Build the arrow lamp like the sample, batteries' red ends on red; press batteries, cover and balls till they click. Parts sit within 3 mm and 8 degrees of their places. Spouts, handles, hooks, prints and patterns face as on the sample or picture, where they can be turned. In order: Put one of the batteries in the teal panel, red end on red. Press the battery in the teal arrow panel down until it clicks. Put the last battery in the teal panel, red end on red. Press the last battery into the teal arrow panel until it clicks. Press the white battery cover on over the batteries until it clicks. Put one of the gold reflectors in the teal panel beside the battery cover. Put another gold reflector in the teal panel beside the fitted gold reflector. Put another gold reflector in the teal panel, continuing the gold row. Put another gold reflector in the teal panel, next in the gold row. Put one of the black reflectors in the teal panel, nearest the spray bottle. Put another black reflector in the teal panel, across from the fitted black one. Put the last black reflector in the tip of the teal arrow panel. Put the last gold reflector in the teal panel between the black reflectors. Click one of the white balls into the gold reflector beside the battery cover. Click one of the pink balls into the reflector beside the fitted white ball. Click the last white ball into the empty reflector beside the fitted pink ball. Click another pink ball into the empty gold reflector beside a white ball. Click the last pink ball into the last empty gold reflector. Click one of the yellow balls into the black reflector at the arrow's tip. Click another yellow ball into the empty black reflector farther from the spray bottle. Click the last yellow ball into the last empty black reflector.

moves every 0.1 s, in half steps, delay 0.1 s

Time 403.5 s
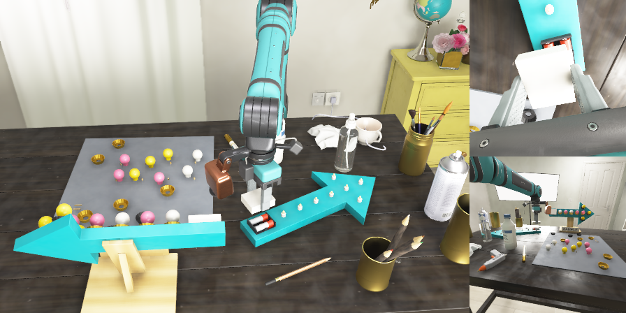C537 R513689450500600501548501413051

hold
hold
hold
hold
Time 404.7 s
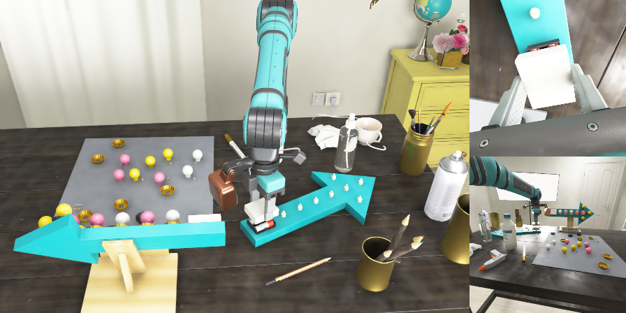C537 R513692449500600500549500413051

R501508504500498500500
R503518503
R503526503
R503528503500498500500
R500524502
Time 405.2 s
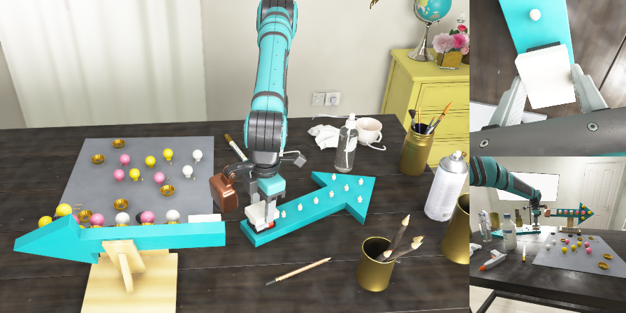C537 R514695449500600500550500413051

R499520502
R499516502
R499512502
R499508502
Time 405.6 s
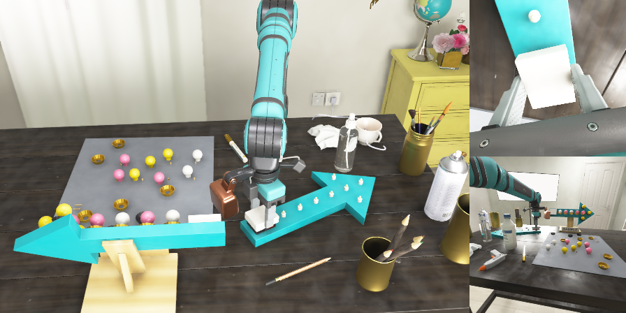C537 R514699449500600500550500414051

hold
hold
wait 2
R500504502
R500510502500500500490
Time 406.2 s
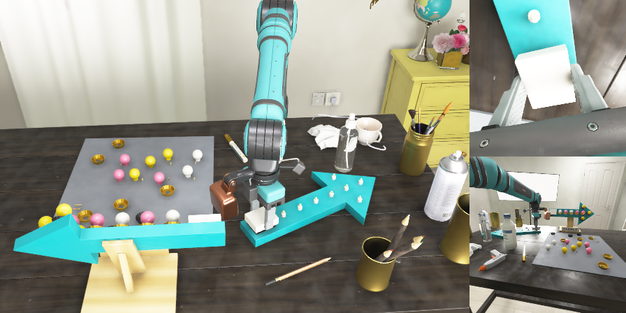C537 R514699449500600500550500413051

R500512502
R500512502
R499510502
R499508502
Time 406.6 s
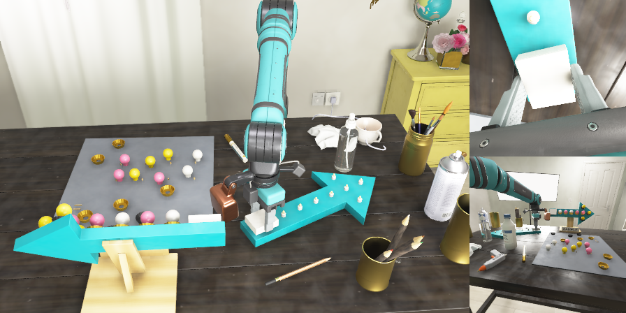C537 R514702449500600500550500413051

R499508502
R500512502
R500516502
R500518502
R500522502
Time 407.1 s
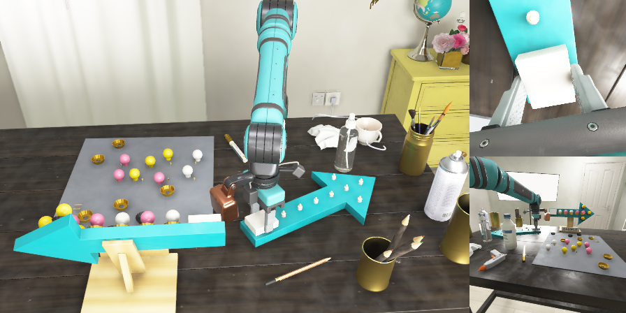C537 R514702449500600500550500413051

R501524504
hold
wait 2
R501510504
R501500504500500500511
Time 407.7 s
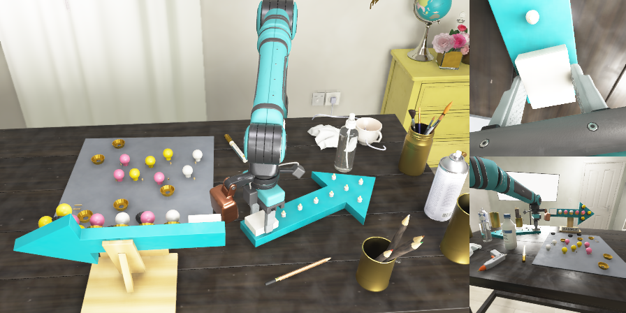C537 R514702449500600500550500413051

R501498504
R500492502
hold
R499492502
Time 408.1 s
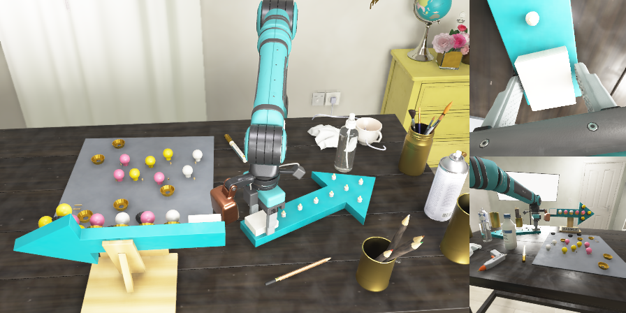C537 R514702449500600500550500414062

hold
hold
R499484502
R497468503
R483446506
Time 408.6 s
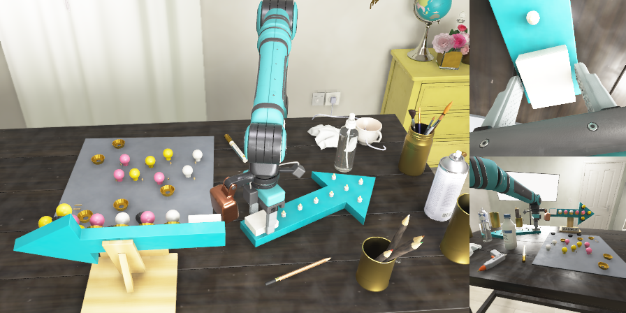C537 R514701449500600500550500413062

R462432512
R424436519
R391450526500500500489
R364468533
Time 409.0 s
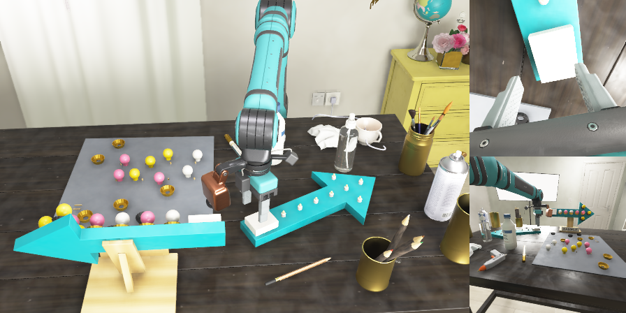C537 R505692451500600500550500413058

R350480536
R346486537
R345490538
R345494538
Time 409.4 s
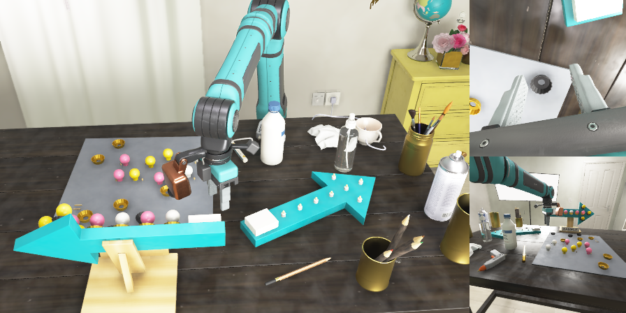C537 R482689456500600500550500413051

R345498538
R345500538
R344502536
R344504536
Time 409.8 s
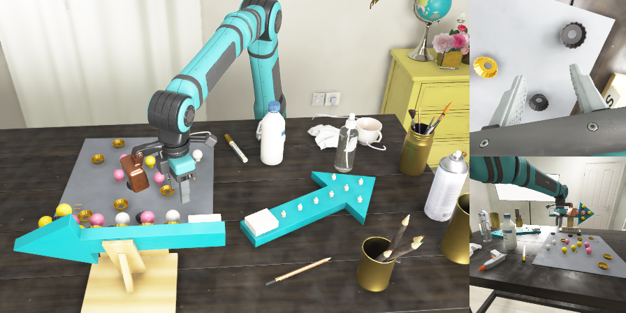C537 R458689462500600500550500413051

R346506536
R348514537
R356526535
R383546528
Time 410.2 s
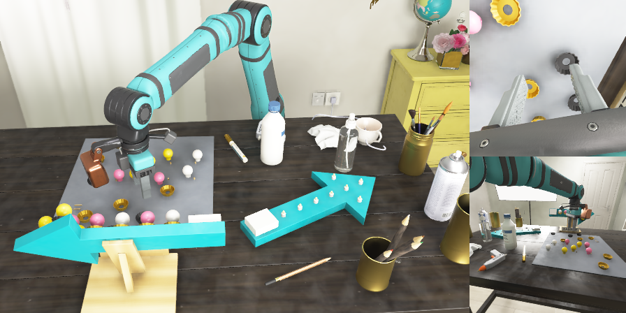C537 R434692467500600500550500413051

R417564521
R454566512
R479556507
R495534503
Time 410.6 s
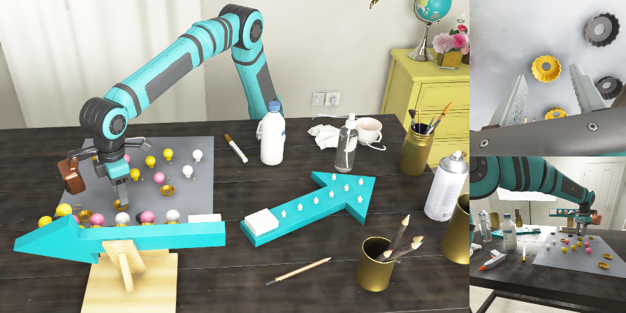C537 R423701469500600500550500413051

hold
hold
hold
hold
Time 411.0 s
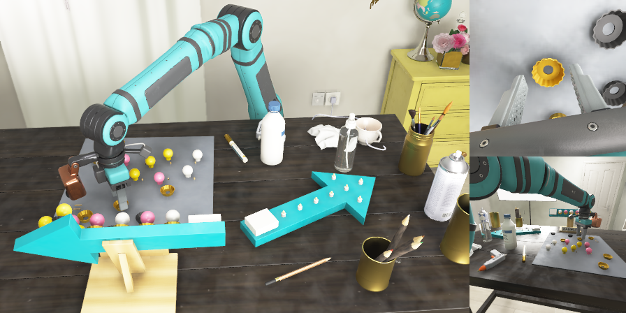C537 R423704470500600500550500413051

hold
hold
R504498501
hold
R506496500
R504496501
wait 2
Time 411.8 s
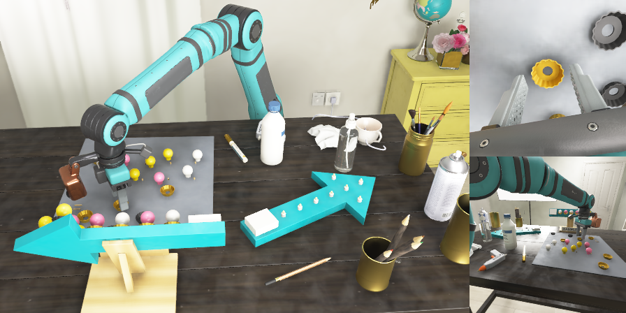C537 R424704469500600500550500413051

R502502501
R502508501
R502512500
R502512500
R502510501
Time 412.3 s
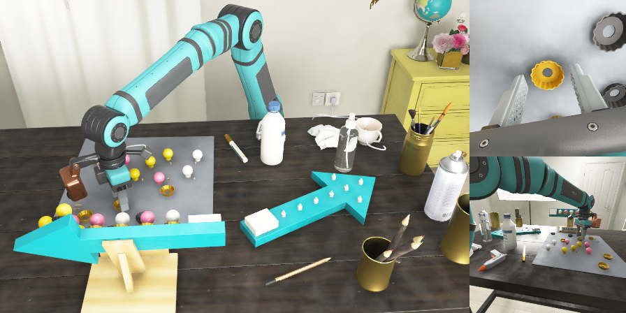C537 R424705469500600500550500413051

R502506501
hold
hold
hold
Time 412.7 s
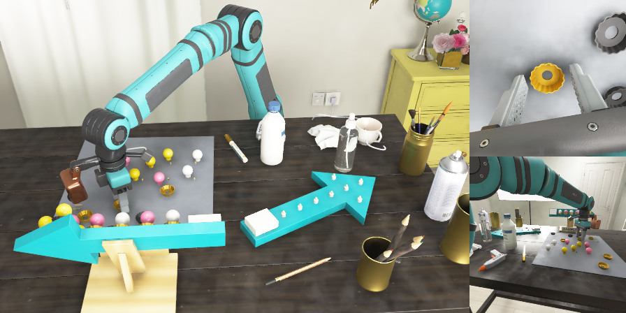C537 R424707469500600500550500413051

hold
R502498501500500500484
hold
hold
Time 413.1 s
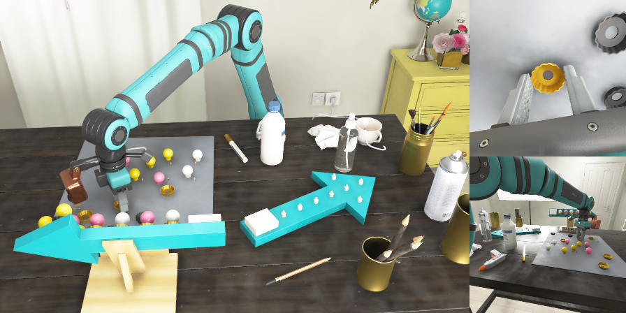C537 R424707469500600500550500413038

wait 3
R502486501
R502472501
R502446501
R506426500
R532412498
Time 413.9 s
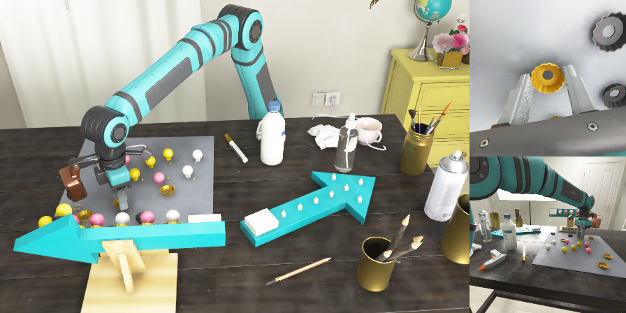C537 R424702469500600500550500413038

R566412493
R603426490
R627446486500502500500
R639464485
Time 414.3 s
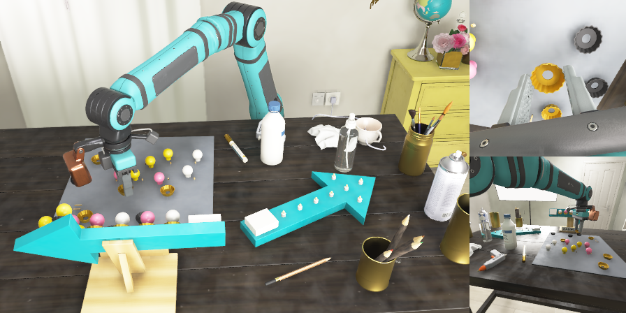C537 R433690468500600500550500413038

R645474485
R647480485
R647482485
R647486485
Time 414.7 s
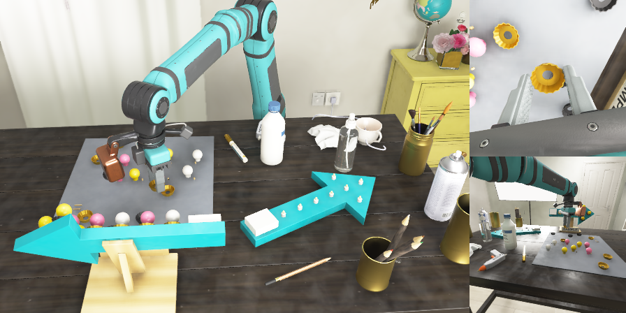C537 R455686465499600500549500413038

R647486485500502498500
R649486484
R649488484
R647490485
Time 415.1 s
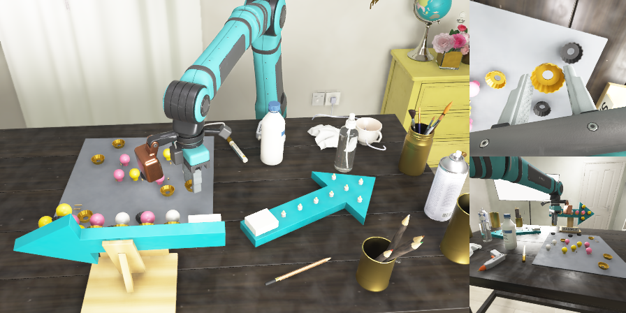C537 R478685463500600500549500413038

R647490485500502500500
R647492485
R647494485
R645498485
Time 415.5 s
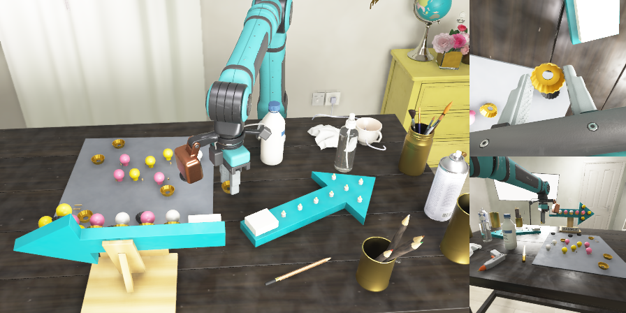C537 R500683460499600500548500412038

R641504486
R625516486
R603528490500502498500
R569534495
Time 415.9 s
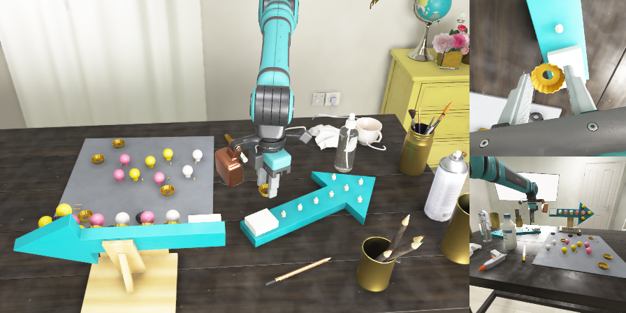C537 R519684458499600500548501412038

R539534498
R519524501
hold
hold
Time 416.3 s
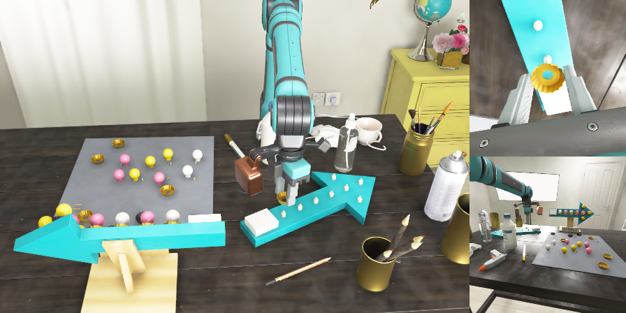C537 R528690456500600500547500412038

hold
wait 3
R497496503
R495498503
hold
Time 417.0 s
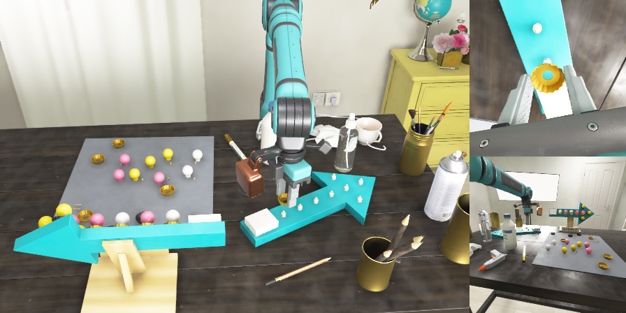C537 R528690457500600500547500412038

hold
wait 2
R499508502
R499520502
R499532502
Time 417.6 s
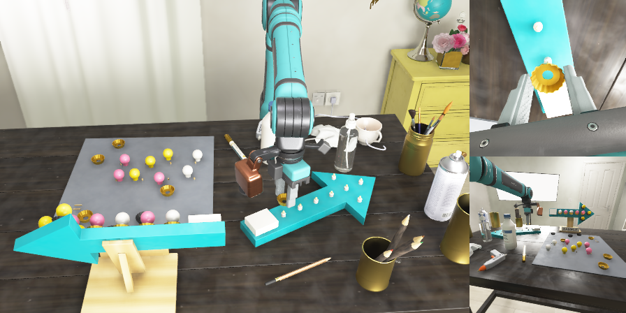C537 R528691457500600500547500412038

R498538500
R499536502
R499530502
R499524502
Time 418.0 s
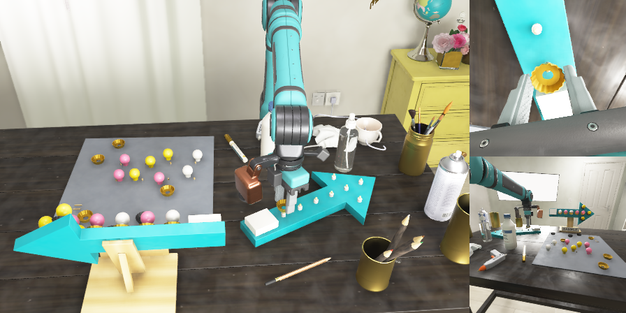C537 R528697457500600500547500412038

R499516502
R499512502
R499510502
R499510502
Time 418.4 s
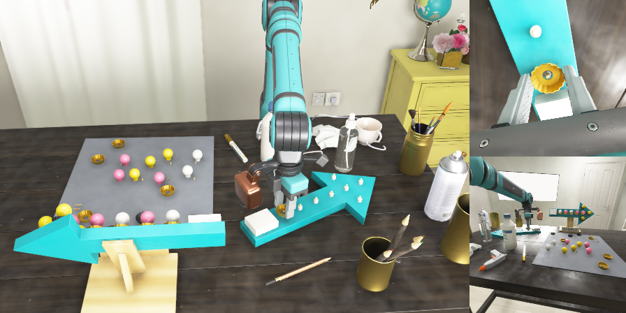C537 R528700457500600500547500412038

R499510502
hold
hold
hold
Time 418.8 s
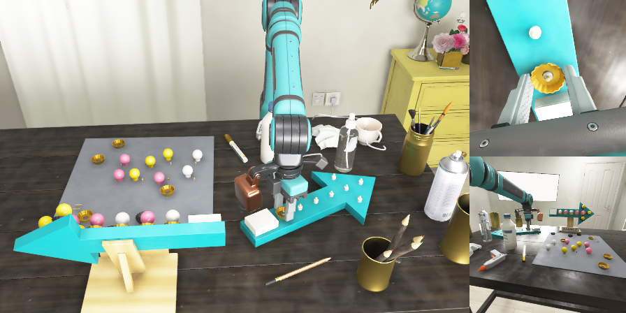C537 R528702457500600500547500412038

R500498502
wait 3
R499496502500500500508
hold
hold
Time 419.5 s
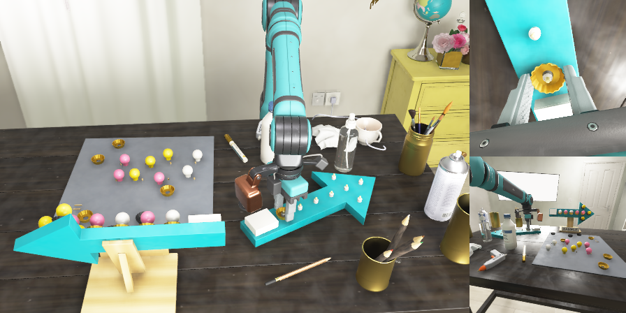C537 R528702457500600500547500412044

R499498502
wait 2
R499486502
R497472503
R488450509
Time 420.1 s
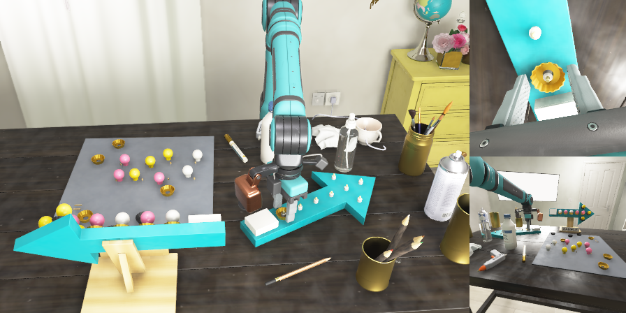C537 R528701457500600500547500412046

R474436519
R444436539
R416446559500500500505
R391464575
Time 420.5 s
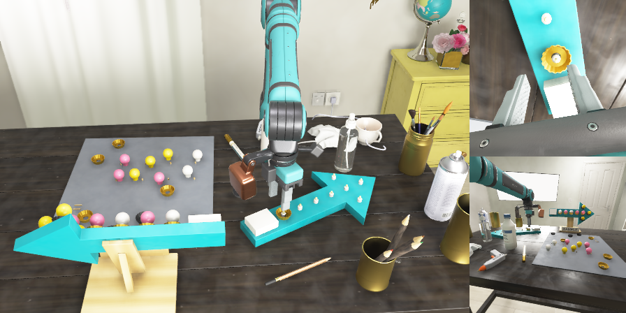C537 R521692461500600500547500412051

R379478585
R375488586
R376492588
R375492586
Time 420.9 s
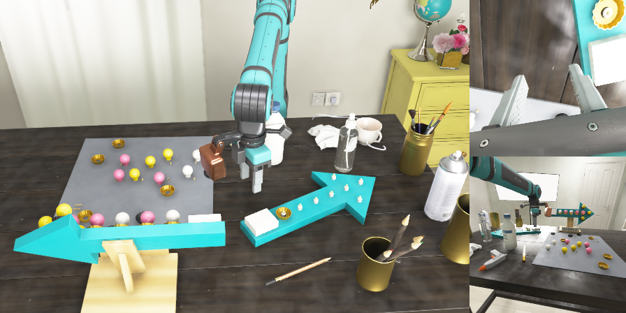C537 R503689474500600500547500412051

R374494588
R374496586
R374498588
R374498586
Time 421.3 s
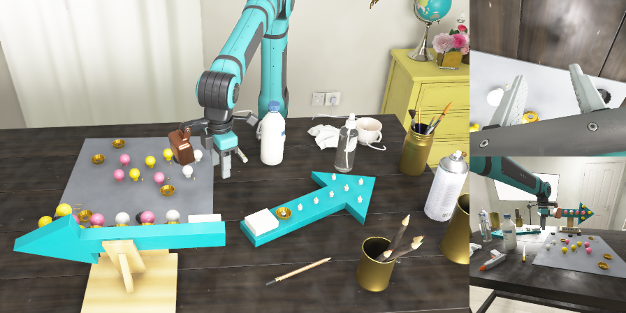C537 R483689487501600500547500412051

R376498588
R375498586
R375500586
R374500586
